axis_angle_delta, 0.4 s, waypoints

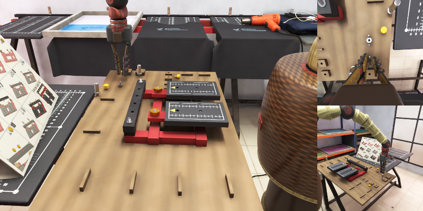R 727 -215 62, 1 0 -100, 99 15 1, 16. Camera 370 729 461, 18 -85 -50, -98 -21 -1

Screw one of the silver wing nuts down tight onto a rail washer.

position: -2.2 2.5 7.5; rotation: -0.03 0.02 1.00 11.6; gripper: 1.0
